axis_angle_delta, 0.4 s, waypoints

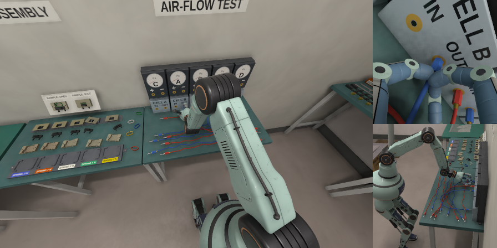R 652 102 45, 94 0 -35, 17 -87 47, 0, tips 0 -11 133, 0 1 126, -9 5 133. Base. Head -10 54. Camera 45 198 693, 58 -10 -81, -17 -98 0

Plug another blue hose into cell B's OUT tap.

position: -0.7 -0.1 0.0; rotation: -0.01 -1.00 0.06 0.3; thumb: 0.0 0.6 -0.4; index: 0.1 0.0 0.3; middle: 0.8 -0.4 -0.5
base: 0.0 0.0 0.0
head: -0.1 -0.1
